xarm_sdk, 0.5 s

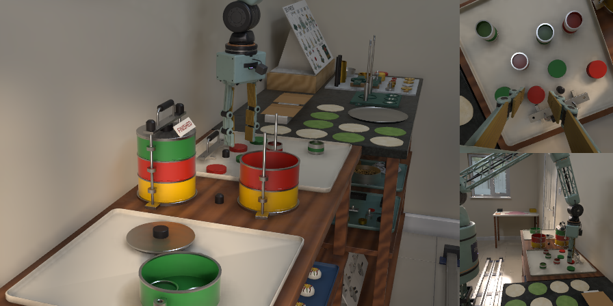R 787 -10 50, -1 0 -100, 50 86 0, 67. Camera 265 1656 573, 30 -90 -31, -95 -32 2
arm.set_servo_cartesian([787.3, -10.0, 49.6, -180.0, -0.4, 149.7])
arm.set_gripper_position(324)

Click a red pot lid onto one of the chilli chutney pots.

arm.set_servo_cartesian([787.7, -10.0, 31.5, -180.0, -0.2, 149.7])
